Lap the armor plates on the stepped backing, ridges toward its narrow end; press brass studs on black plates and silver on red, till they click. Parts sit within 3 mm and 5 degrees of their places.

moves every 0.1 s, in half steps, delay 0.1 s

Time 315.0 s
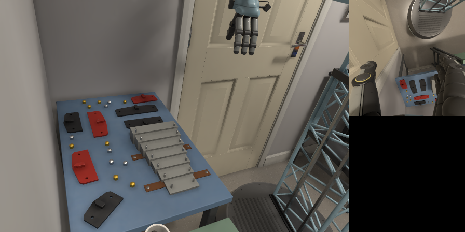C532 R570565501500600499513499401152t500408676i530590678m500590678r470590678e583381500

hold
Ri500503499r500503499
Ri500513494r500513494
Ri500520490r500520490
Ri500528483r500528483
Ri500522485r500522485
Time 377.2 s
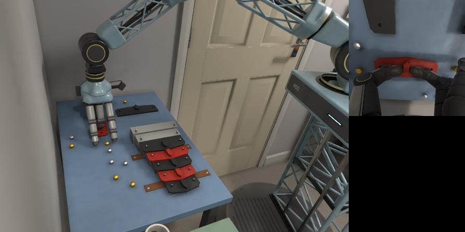C532 R444637439500600500542500409015t500478657i530624657m500517659r470620661e535505474

Rt500504501m500496501
Rt500499500m500499500r500503497
Rt500503498i500497503m500494497r500501499
Rt500507496i500493506m500488493r500497502
Rt500510495i500493506m500485491r500494505
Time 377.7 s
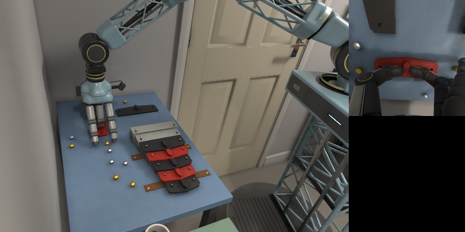C532 R444637439500600500542500409010t500481657i530623658m500514659r470621661e535505474

R500502500i500492506m500486492r500493506
R502490500t500510496i500492506m500485493r500494504
R502472498i500492506r500494504
R504444498500502500500i500492505m500485492r500494504
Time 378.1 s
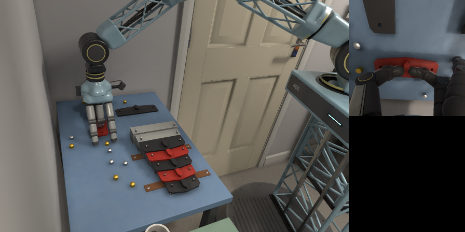C532 R444636439500600500542500409008t500482657i530614666m500513659r470612668e535504474

R511426495500508500500i500492505r500493504
R523422491500520500500i500492505r500493504e528438501
R538434484500532500500i500492505e532436496
R556460478500546500500i500493504r500494503
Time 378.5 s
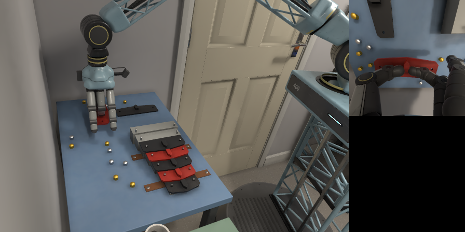C532 R448621437500600500532500405008t500482657i530604672m500513659r470604672e540494474

R571482472500556498500
R579492467500560498500
R583498466500562498500i500498501r500496502
R585498466498564500500
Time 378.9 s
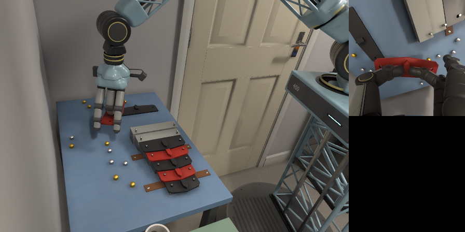C532 R463617431500600500490500400008t500482657i530599675m500513659r470599674e547479469

R585498466498564500500
R585498466500564498500
R585500466500564498500i500499500r500498501
R583500466500564498500
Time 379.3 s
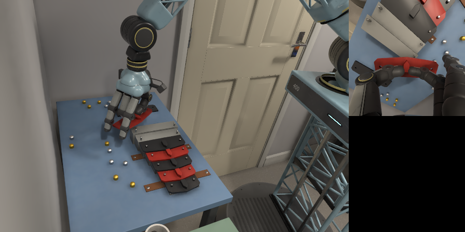C532 R481617423500600500445500416008t500482657i530598676m500513659r470597676e554466458

R579500469500562498500
R567506472500554498500i500498501m500484491r500499500
R554512478500544500500
R537514486500530500500
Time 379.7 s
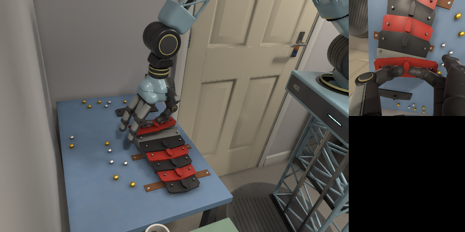C532 R497618417500600500415500447008t500482657i530596676m500513659r470595677e561457447

R523514491500518498500
R510510497
R502506500
hold
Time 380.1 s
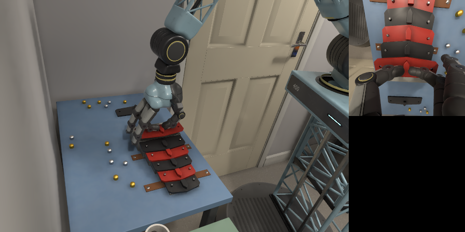C532 R501621415500600500409500458008t500482657i530595677m500513659r470595676e562456442

R500500500
hold
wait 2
R500502502498502500500
R498504502
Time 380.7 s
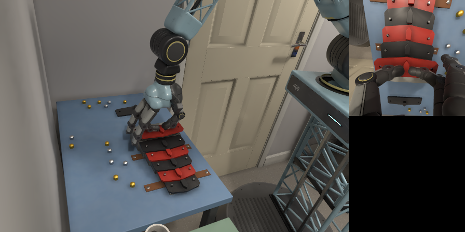C532 R501621415500600500409500458008t500482657i530595677m500513659r470595676e561456442

R498508504
R498508502e493506507
R500508500e493506507
R500508500500502500500
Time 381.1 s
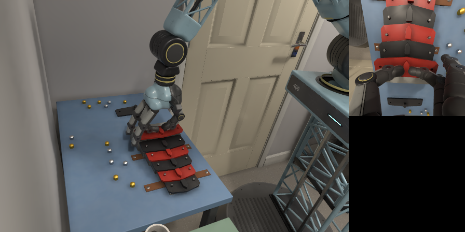C532 R501623416500600499409500459008t500482657i530595677m500513659r470595676e560457443

R500508500
R500508500
R500508500
R500508500
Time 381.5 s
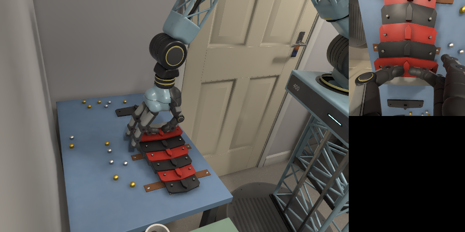C532 R501625416500600499409500459008t500482657i530595677m500513659r470595676e559458443

R500508500
R500508500
R500506500t500505498m500492496
Rt500501500m500499500
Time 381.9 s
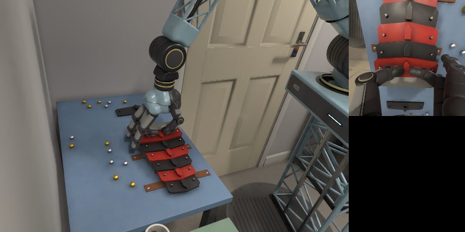C532 R501626416500600499409500459008t500482657i530595677m500513659r470595676e558459443

Rt500499500m500501500
hold
Rt500499499m500500499
Rt500499499m500500499
Rt500497499m500502499
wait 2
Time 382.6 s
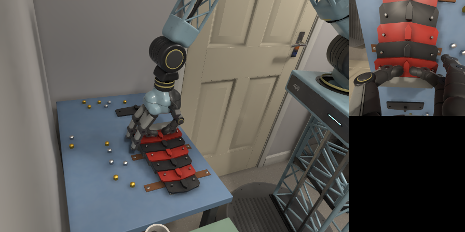C532 R501627416500600499409500459013t500480657i530595677m500516660r470595676e558460443

Rt500500501i500512493m500502501r500512494
Rt500501501i500517491r500519489
Ri500523485r500520488
Ri500517488r500516489
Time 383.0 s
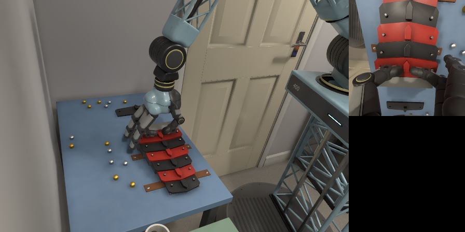C532 R501627416500600499409500459016t500478657i530604672m500518660r470604672e558460443

Ri500513490r500512491
Rr500508493
R502494500t500497500i500504497m500504500r500505496
R502482500i500501499
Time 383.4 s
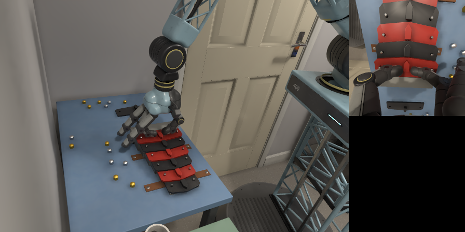C532 R501627416500600499409500459016t500479658i530623658m500518660r470622660e558460443

R500470502t500497500r500501499
R497464508
R488472521i500502498m500501500
R480486540r500501499
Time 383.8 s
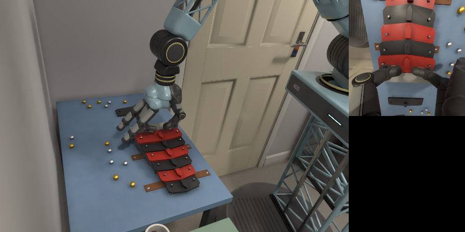C532 R501621417500600499409500459023t500476658i530622659m500522660r470624658e561456444

R469498564i500504497
R457500585500498500500
R449500602i500502498
R446500611
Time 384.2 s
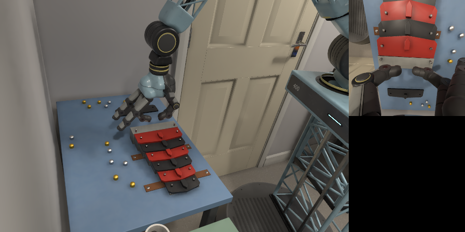C532 R495619429500600499409500459024t500476658i530624658m500522660r470624657e561458452

R444502613
R446506611e488534568
R451516600502498502500
R459528583
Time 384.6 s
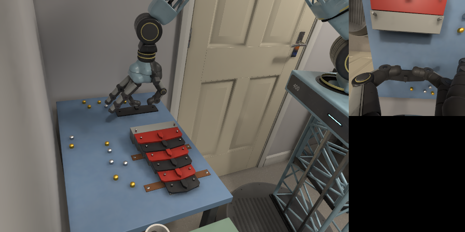C532 R483620453501600499409500458024t500475658i530625657m500523660r470624657e559464467

R471532560
R480530538
R490522521
R497512506
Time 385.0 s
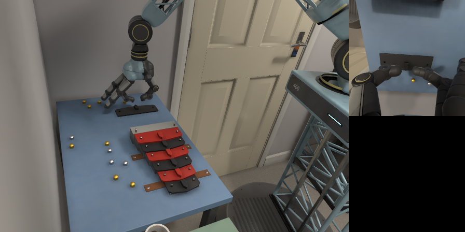C532 R476626468500600500409500457024t500475658i530625657m500523660r470624657e555472475

R500504500
hold
hold
R500500500
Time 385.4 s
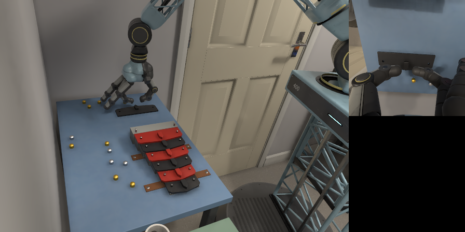C532 R476628469500600500409500457024t500475658i530625657m500523660r470624657e554473475

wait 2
R500510500t500503500m500497500
R500522502t500503499i500498502m500495498r500499501
R500528502t500501500i500499500m500499500r500501500
R500526502t500501500i500499500m500497499r500500501
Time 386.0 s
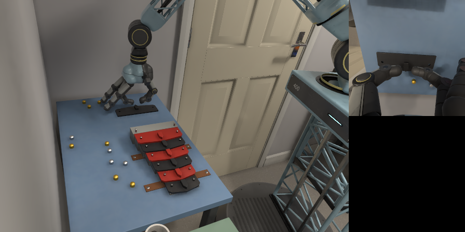C532 R476630469500600500409500457020t500477658i530625657m500520660r470624657e553474475

R498524500t500505498i500496504m500492497r500495504
R498522500t500502500i500502499m500498500r500499500
R500518500t500504500m500497501r500502498
R500512500t500503501m500498502
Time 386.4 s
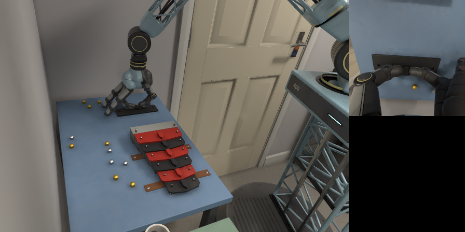C532 R476636469500600500409500458012t500480657i530623659m500515658r470621660e550478475

R500506500500500500500t500498501m500496501r500502499
Rt500501500m500497499r500499501
Rt500505497i500496503m500491495r500493506
Rt500509495i500492507m500487492r500493506
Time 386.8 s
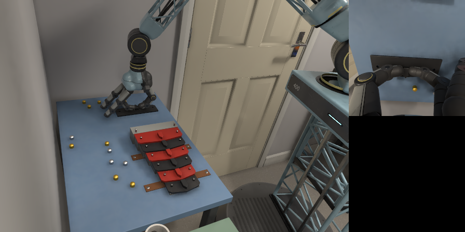C532 R475637469500600500409500458011t500480657i530625657m500514660r470625657e550478475

Rt500509496i500492506m500486492r500492506
Rt500510496i500492506m500485492r500492506
R500500500i500492506m500486493r500492506
R500490500i500492505m500485493r500492505
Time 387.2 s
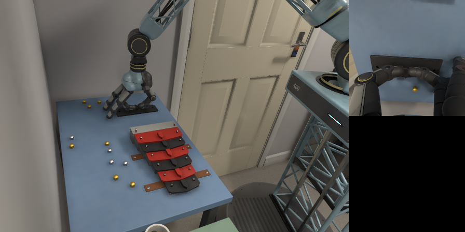C532 R476637469500600500409500458008t500482656i530615665m500513658r470616664e550479475

R502474498i500492505m500485492r500492505
R502446496500502500500i500492505r500492505
R503426494500508500500i500492505r500492505
R505426491500520500500i500492505r500492505
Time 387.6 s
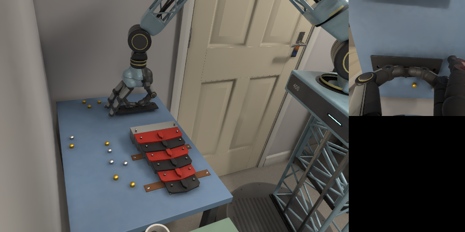C532 R476631469500600500409500458008t500483657i530607670m500514659r470607670e552475475

R508442485500534498500r500492504
R510466479500548498500e513472470
R513486472500558500500
R517498470500564500500r500497501
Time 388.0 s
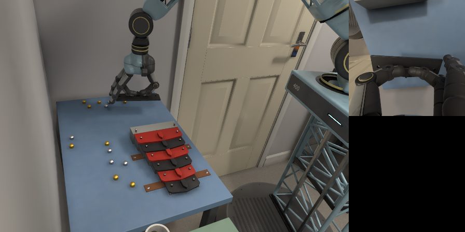C532 R477619465500600500402500481008t500483657i530599675m500514659r470597675e558466469

R516498466498566500500
R516498466500566500500
R516498466500566498500
R516500464500566498500
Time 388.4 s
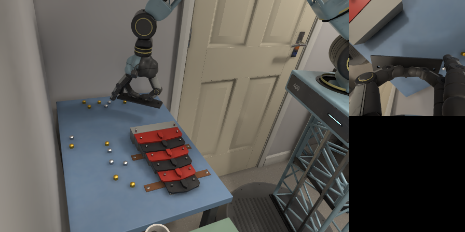C532 R481619459500600500405500530008t500483657i530599675m500514659r470594676e558462459

R518502466500566500500
R518500466500564500500
R516498466500564500500
R518498468500566500500
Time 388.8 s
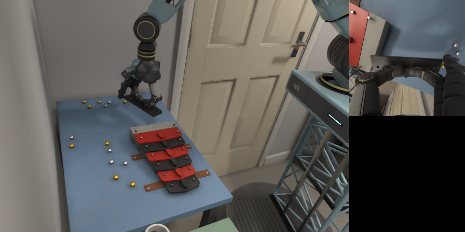C532 R484619451500600500430500572008t500483657i530599675m500514659r470594676e558460447

R518498466500566500500
R518498466500566500500
R516500466500566500500
R516500468500566500500e509496455
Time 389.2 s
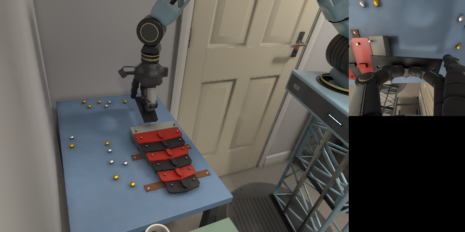C532 R488619444500600500474500596008t500483657i530599675m500514659r470594676e559458436

R516500468500566500500e509496455
R516498466500566500500e508496451
R516498464500566500500
R518500466500566500500
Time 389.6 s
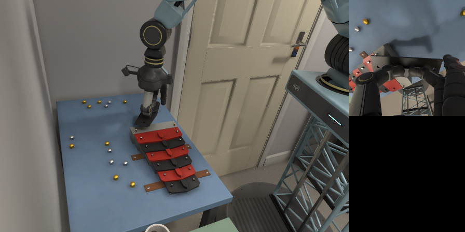C532 R491618437500600500524500597008t500483657i530599675m500514659r470594676e561457425

R518500468500566500500
R516500468500566498500
R516500468500564498500
R513502472500556500500
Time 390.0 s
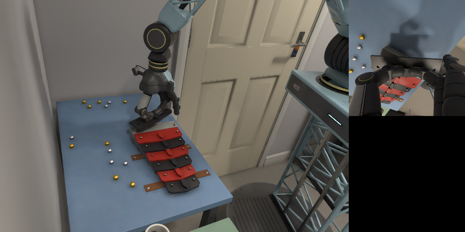C532 R495618430500600500568500574008t500483657i530599675m500514659r470594676e563456414

R512502479500546500500
R508502485500532500500
R505502491500518500500
R502502496500508500500
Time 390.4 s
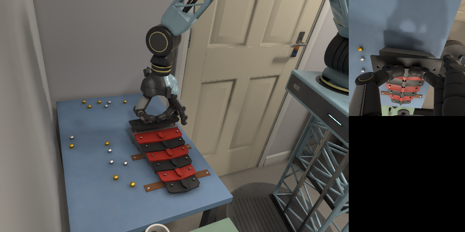C532 R498619425500600500589500546008t500483657i530599675m500514659r470594676e565457406

hold
hold
hold
hold
hold
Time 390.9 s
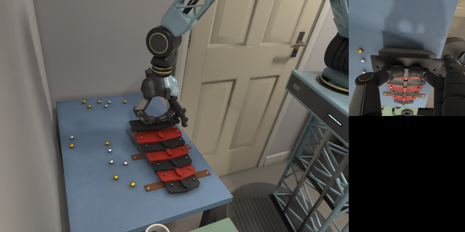C532 R498619424500600500591500542008t500483657i530599675m500514659r470594676e565457405

hold
R502502502500502500500
R502506504498502498500
R502508504498502498500
R500508504
R500508502
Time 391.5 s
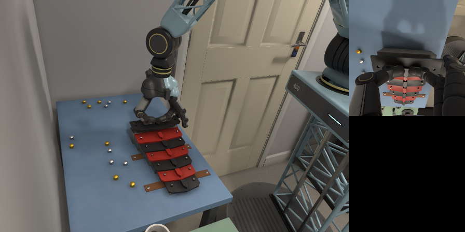C532 R498620425501600499591500541008t500483657i530599675m500514659r470594676e564458406

R500508502
R500508502
R502508500
R500508498
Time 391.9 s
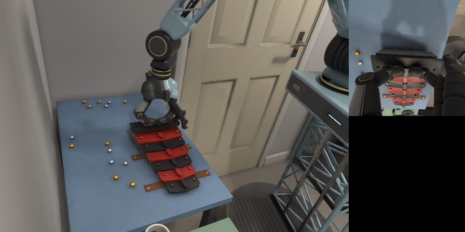C532 R498622425501600499591500541008t500483657i530599675m500514659r470594676e562459406

R500510500
R500508500
R500506500
R500506500t500504498m500492496
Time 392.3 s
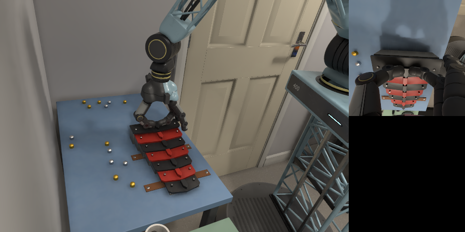C532 R498624425501600499591500541008t500483657i530599675m500514659r470594676e561460406

Rt500500501m500499500
Rt500499500m500501500
hold
Rt500499499m500500499
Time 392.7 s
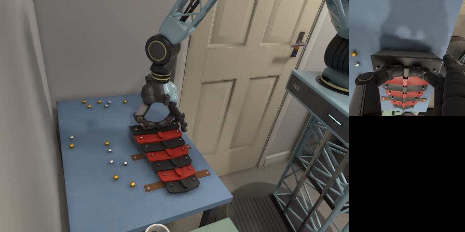C532 R498625425501600499591500541011t500481658i530599675m500515660r470594676e561461406

Rt500499499m500501499
Rt500498499
Rm500501500
Rt500499500
Ri500506497m500501500r500507497
Rt500500501i500514491r500518490
Ri500518488m500502501r500520489
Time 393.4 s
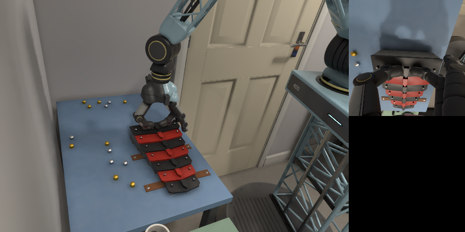C532 R498625425501600499591500541014t500479657i530602674m500517659r470598675e561461406

Ri500516488r500518488
R500492500t500497501i500513490m500504501r500514490
R502482500t500496500i500508493m500505500r500509492
R498466498500498500500i500505496m500504500r500506495
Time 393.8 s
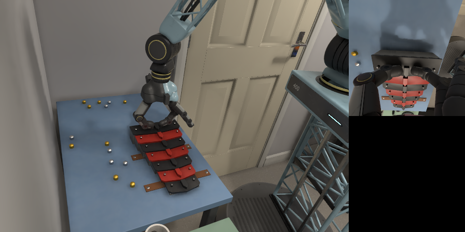C532 R498624425501600499591500541018t500478658i530621660m500520660r470620661e561460406

R494450497500494500500t500498500r500503497
R479452492500486500500
R460470486500476500500r500501499
R437490479500462500500
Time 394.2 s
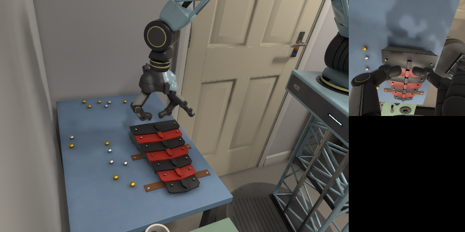C532 R495615424500600499588500548024t500476657i530625657m500523660r470624657e566456406

R416500471500450500500
R404510467500442502500e451546510
R397530463500440502500e439562511
R403546465500442502500e435570511
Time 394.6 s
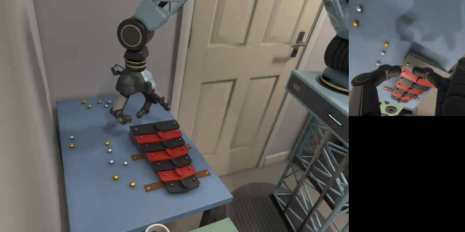C532 R477616418501600500563500577024t500475658i530624657m500523660r470625657e559463407

R418554471500450502500e441570511
R439550479500464504500
R462542486498476504500i500500499
R481528492498488502500
